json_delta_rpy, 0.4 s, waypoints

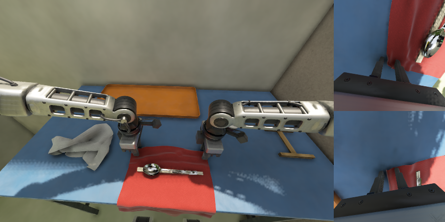R 355 -130 13, -2 0 -100, -100 2 2, 30. L 358 130 13, -3 0 -100, -100 1 3, 30. Base. Camera 120 4 466, 70 3 -71, 4 -100 0

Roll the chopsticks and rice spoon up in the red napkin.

{"right": {"position": {"x": 0.5, "y": -0.1, "z": -3.7}, "rotation": {"roll": 0.1, "pitch": 0.0, "yaw": -1.8}, "grip": 0.00}, "left": {"position": {"x": 0.0, "y": 0.0, "z": -3.0}, "rotation": {"roll": 0.0, "pitch": 0.0, "yaw": -1.9}, "grip": 0.00}, "base": {"forward": -0.1, "left": 0.0, "turn_left": 0.0}}
